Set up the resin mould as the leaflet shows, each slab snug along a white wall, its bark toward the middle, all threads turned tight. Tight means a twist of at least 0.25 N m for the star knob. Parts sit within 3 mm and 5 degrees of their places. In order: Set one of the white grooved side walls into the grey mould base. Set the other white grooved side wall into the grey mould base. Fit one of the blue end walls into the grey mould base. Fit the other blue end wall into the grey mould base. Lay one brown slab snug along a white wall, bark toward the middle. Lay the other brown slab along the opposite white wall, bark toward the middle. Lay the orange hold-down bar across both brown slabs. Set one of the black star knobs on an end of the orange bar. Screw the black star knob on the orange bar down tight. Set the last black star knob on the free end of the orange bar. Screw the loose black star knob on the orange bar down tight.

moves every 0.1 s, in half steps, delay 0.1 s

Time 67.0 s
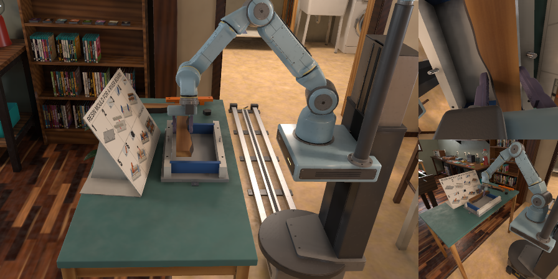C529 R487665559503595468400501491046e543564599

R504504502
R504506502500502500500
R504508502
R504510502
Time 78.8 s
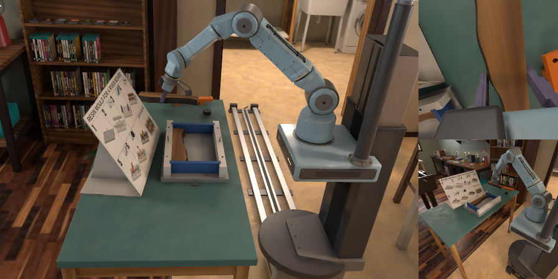C529 R456666628464593504514500599055e535573603

R546480414502550500500
R546482414502548498500e532482388
R544486416502548498500e534486404
R546492416500550498500e534494406
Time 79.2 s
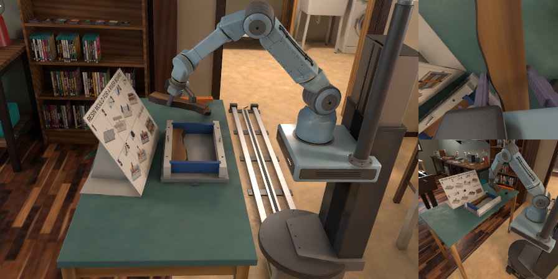C529 R466661610468593517548501587055e542566579

R546498414500550498500e534506396
R550502410502552500500
R550506410502552500500
R548510410502552498500
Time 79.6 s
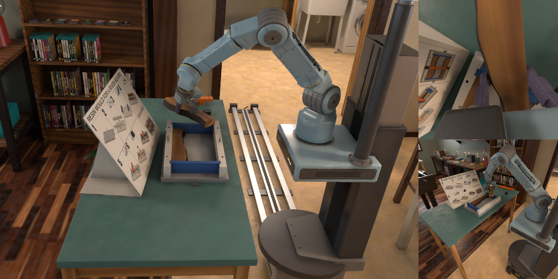C529 R476661591476593528578501563055e550567557

R550514410500552498500
R550516408500552500500
R546516416500548500500
R540516424502542498500
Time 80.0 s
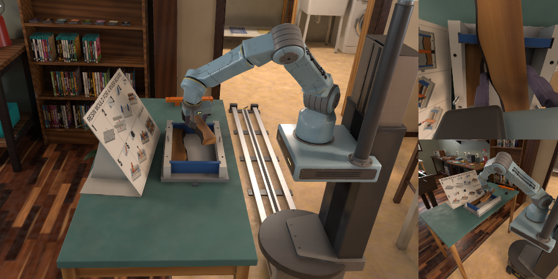C529 R487664572488593534596501529055e559574536

R532512442500532498500
R522508460500522500500
R510504480500512500500
R504502492
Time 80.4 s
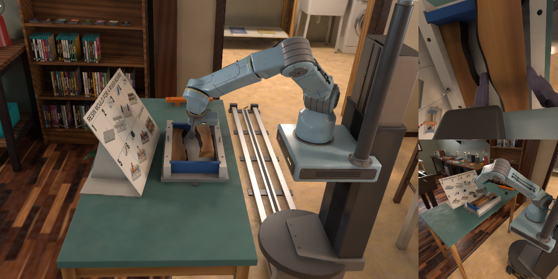C529 R493666560496593536600501507055e565580525

hold
hold
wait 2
R500502502498500502500
R500506504498502502500
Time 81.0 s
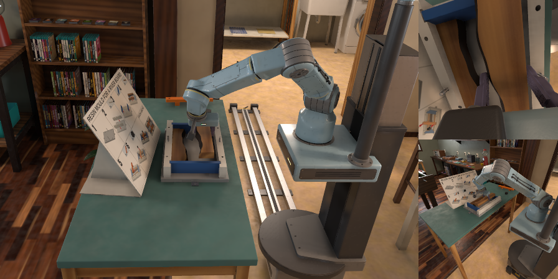C529 R493666560497593536600501507055e565581524

R500508504
R500508500
R502508500
R502510500
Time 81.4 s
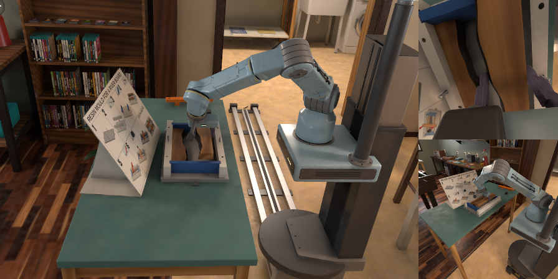C529 R493668560496594535600502506055e564581524

R500510500
R500510500
R500508500
R500508500
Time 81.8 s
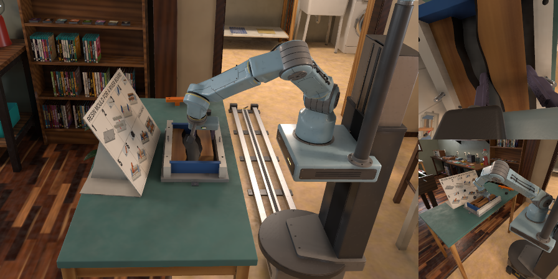C529 R493670560496593535600502506055e564582524

R500510500
R500510500
R500510500
R500508500
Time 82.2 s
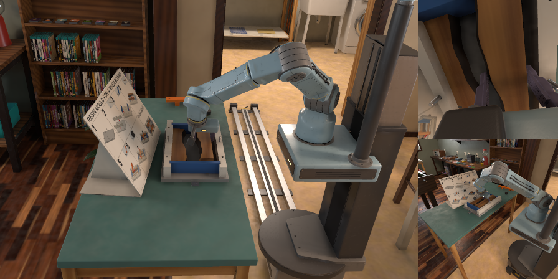C529 R493673561496593535600502506055e563584524

R500508500
R500510500
R500510500
R500508500
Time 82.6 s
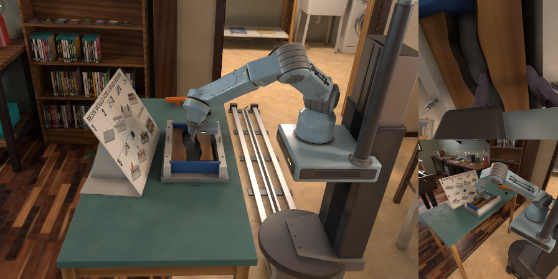C529 R493675561496593535600502506055e562585523

R502508500
R500510500
R500510498
R500508498
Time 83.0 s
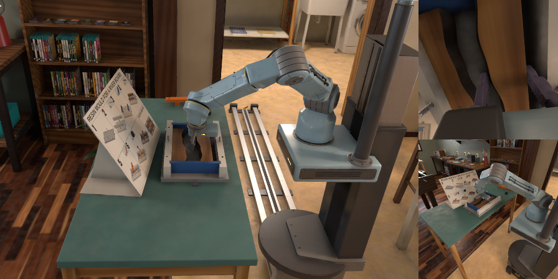C529 R493677561496593535600502506055e561586523

R502506500
R500504500
R500504500
R500504500
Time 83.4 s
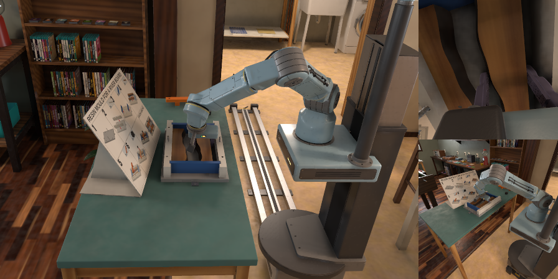C529 R493679560496593535600502506055e561587522

hold
hold
R500502500500500500510
R500502500500500500504
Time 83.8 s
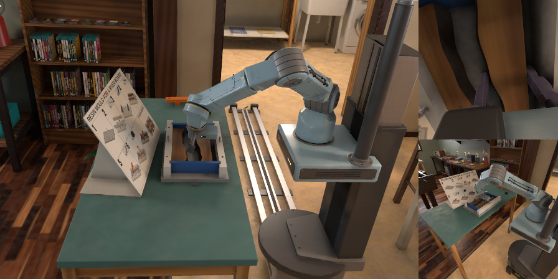C529 R493679560496593535600502506055e561587522

hold
hold
R500494500
R500478500
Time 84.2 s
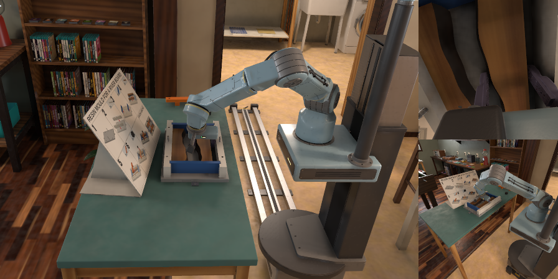C529 R493679560496593535600502506059e561587522

R498466498
R500470496
R504480492500500500471
R518490492
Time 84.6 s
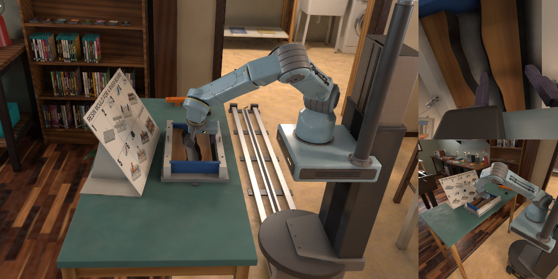C529 R493673560496594535600502506059e563584523

R528496492500500500460
R534500494500500500460
R530502498500500500460
R518508500
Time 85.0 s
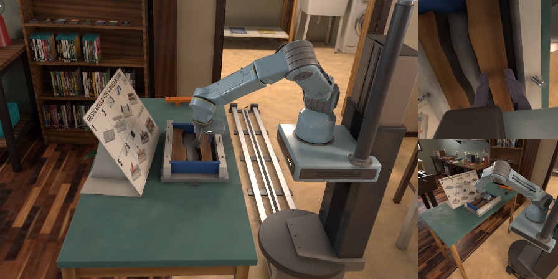C529 R499673558496594535600502506020e567582522

R506512500
R500516500
R502512500
R506512502
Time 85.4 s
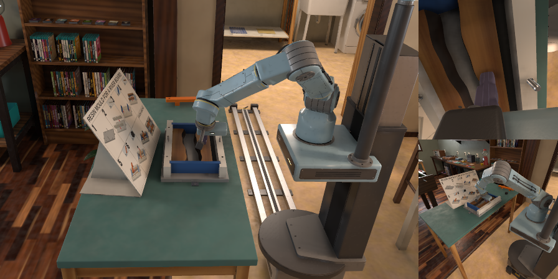C529 R500674558496594535600502506000e568582521

R512512502
R518512502
R518512500
R518512500
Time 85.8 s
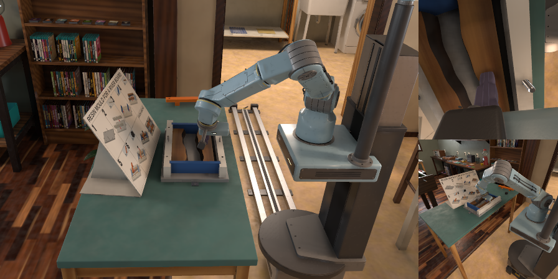C529 R503674559495594535600503506000e569581521

R516512502
R516512502
R516512502
hold
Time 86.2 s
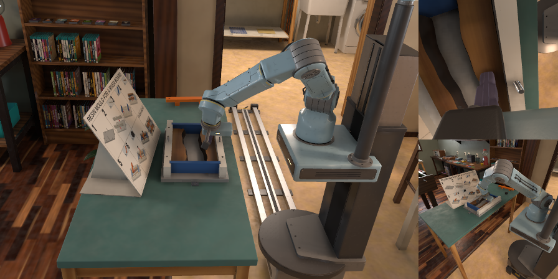C529 R505674559495593535600503506000e571580521

hold
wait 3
R506494494
R506476488
R502456486
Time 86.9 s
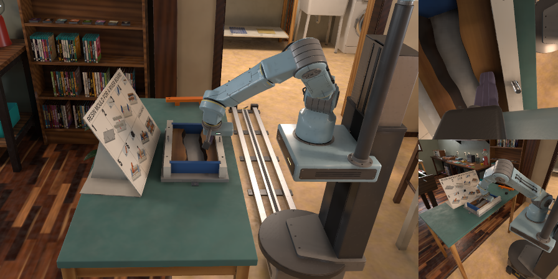C529 R506674558496594535600502506000e572579521

R500450490500498500506
R498464504500490500500
R496482526502484500509
R494498552500476500500
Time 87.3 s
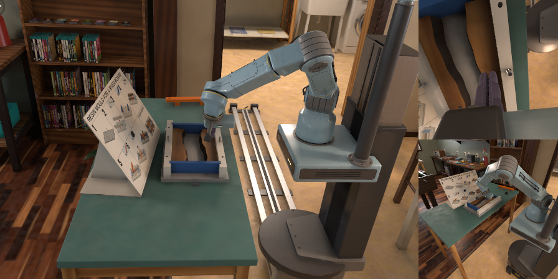C529 R506665557495594535600502509002e577574523

R492504574500468500507
R488508592500460500500
R488510600500454500507
R488508604500452500500
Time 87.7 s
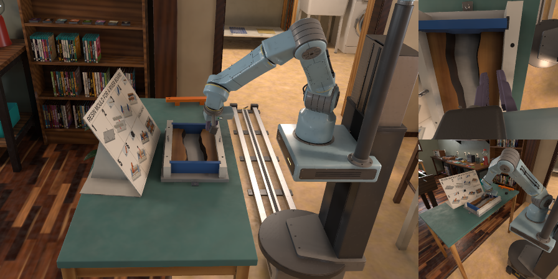C529 R504665572487593533595502532015e571567533

R488508604500452500507e456462602
R488508596500456500500e460472596
R490508586502460498500e464476596
R492506580502464500506e470478598
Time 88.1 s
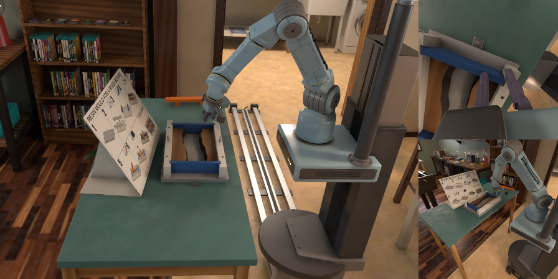C529 R502668594476593527578502562027e562559555

R492506570500468500500e478484596
R492506566500470500500e482488596
R492506564500470500507e488490596
R494506562500470500500e492492598
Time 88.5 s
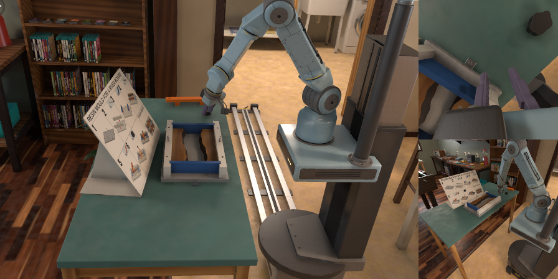C529 R500669610471593521560501580033e556555576

R494504562500472500500e496494596
R494504562500472500506e500498594
R494506562500472500500e504502594
R494506564500470500500e506506594
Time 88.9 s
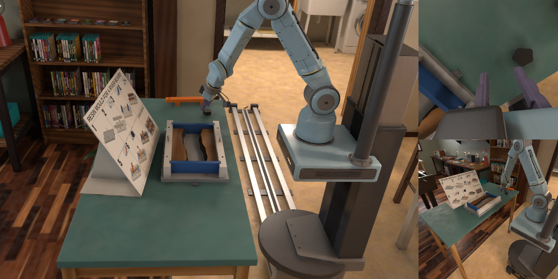C529 R498670624467593515541500591046e555554597

R492506568500468502507e508510590
R492506580500464502500e508516594
R490508590500458500506
R492508592500458500500
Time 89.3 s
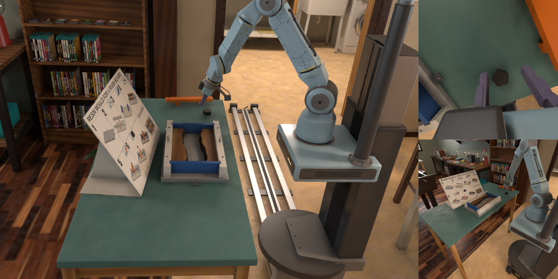C529 R497672639464593507518500598053e556556616

R492508586500462502500
R494506566502470502500
R496504546502478500500
R498502524500488500500
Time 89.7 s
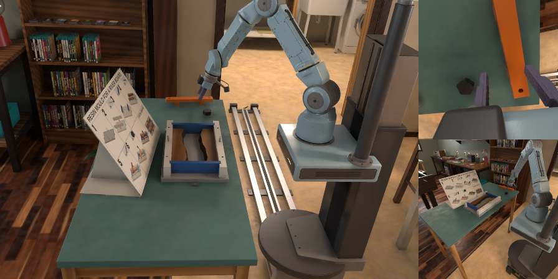C529 R495673657464593497490499599058e558562635

R500502510500496500503
R500500502
hold
hold
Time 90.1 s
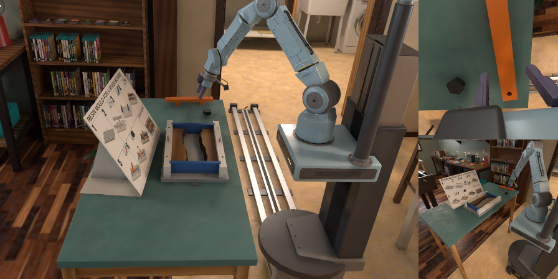C529 R495674660464593495484499599061e559563637

hold
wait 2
R492512508498500500488
R484526514496500500482
R480536512
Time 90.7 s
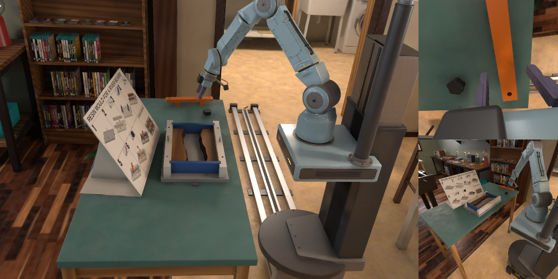C529 R494674660464593495484499599059e558564638

R484534506500500500487
R490522506
R496508506500502500481
R500500506
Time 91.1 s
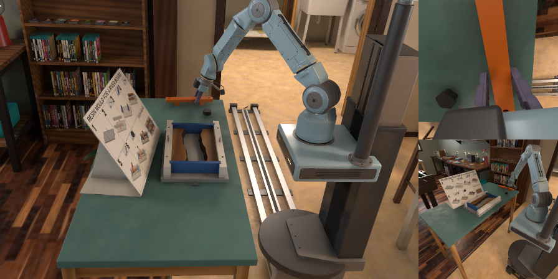C529 R491681663464593494484500599035e554570642

hold
hold
hold
hold
R500480500
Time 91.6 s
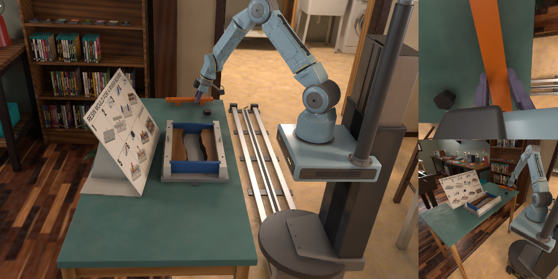C529 R491681663464593494485501599030e554570642

R500460498
R502444488
R502436474
R506444452
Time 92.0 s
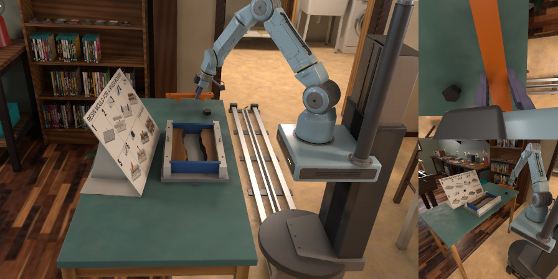C529 R491674662464593494485501599029e556565638

R508458430500500500500
R512474408500502500500
R514482390
R516486382500502500500
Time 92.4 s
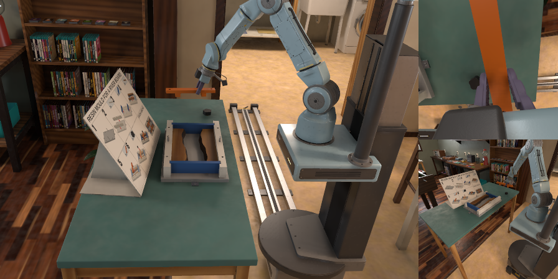C529 R493664648464593494486500599029e561557626

R516488380500504500500
R516490380
R514492378500502498500
R514494382500502498500
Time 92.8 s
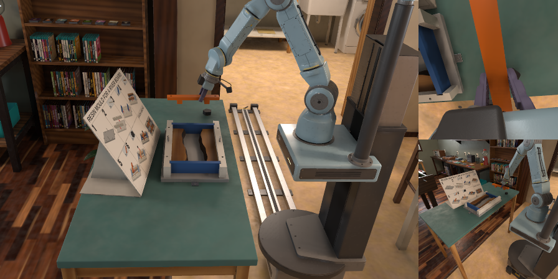C529 R496662625464593495488500599029e564550611

R516496384500502500500
R516498382500502500500
R516500382500502500500e510496424
R514502382500502500500e512498428
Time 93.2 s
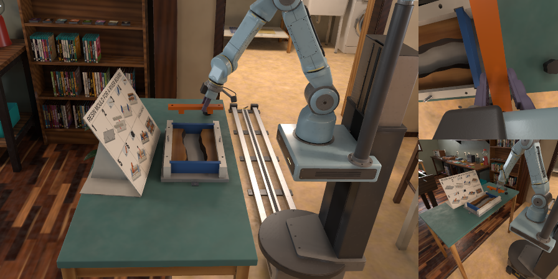C529 R499661599464593496490501599029e566547594

R514502384500502500500e512502426
R514502392500502500500e514504424
R512502402500504500500e514506426
R510502424e514508440
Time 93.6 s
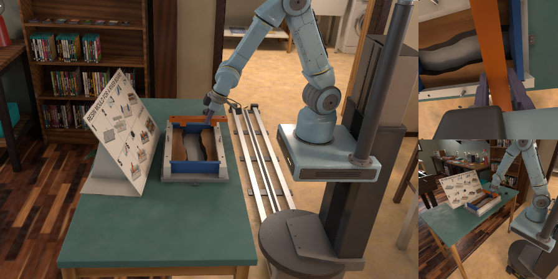C529 R503661571464593496492501600029e569548577

R506502448e510506458
R504500472
hold
hold
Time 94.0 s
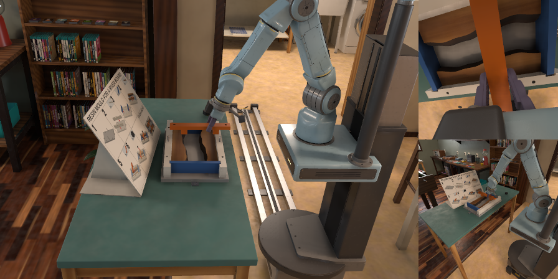C529 R504662559464593497493501600029e571549567

hold
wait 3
R500500498
R498502496
R494502492
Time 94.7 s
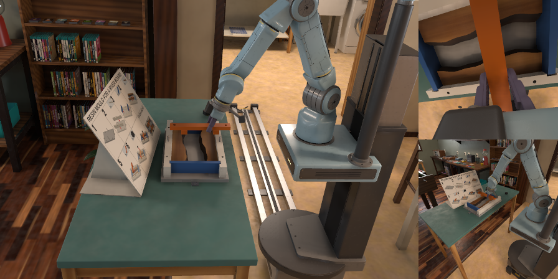C529 R504662559464593497493501600029e571549567

R494502492
R494502492
R494502492
R494504490500502502500
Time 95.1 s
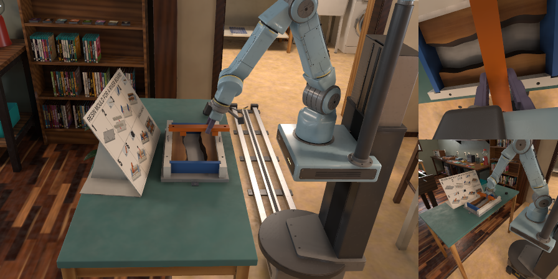C529 R503662557464593497493501600029e570550566

R494502492
R494502492
R494502492502500500500
R494504490
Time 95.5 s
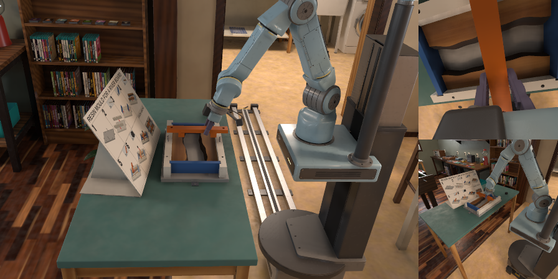C529 R502663555463593497494501600029e569551564

R494504490
R494502492
R496502492
R494502492
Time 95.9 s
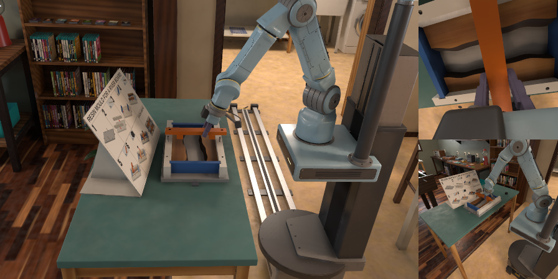C529 R500664553464593498494500600029e569552562

R494502492
R496504492
R498508496
R498510500
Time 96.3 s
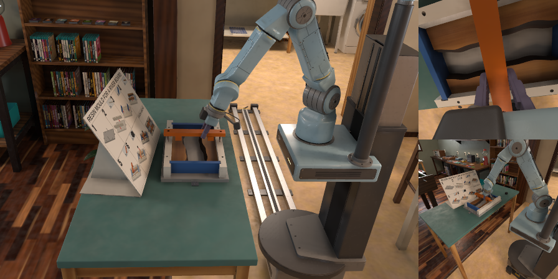C529 R499665551464593498494500600029e568553560

R500510502
R500510500
R500510500
R500510500
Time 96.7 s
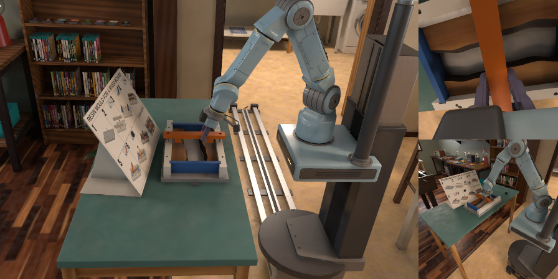C529 R499667551463593498494500600029e566554560

R502510500
R500510500
R500510500
R500510500
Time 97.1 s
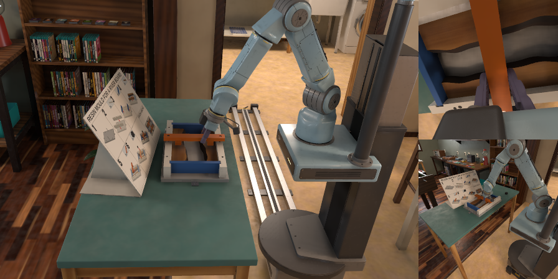C529 R499669551464593498494500600029e564555559

R500506500
R500504500
R500504500
R500504500
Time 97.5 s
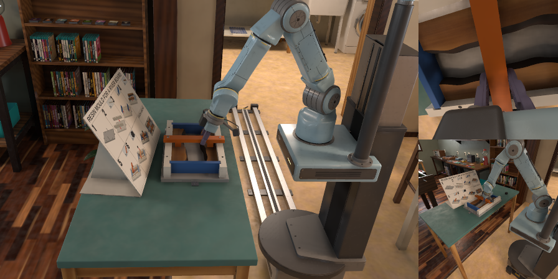C529 R499671551463593498494500600029e563556559

hold
hold
R502502500500500500514
hold
R500502500
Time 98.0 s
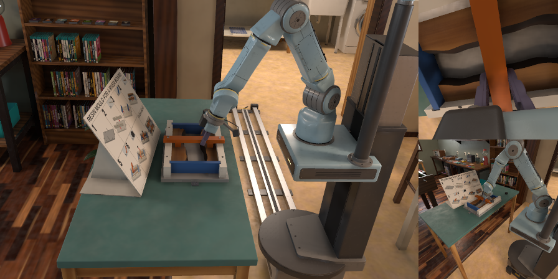C529 R499671551463593498494500600029e563556559

hold
R502494498
R508480494
R514466492500500500505
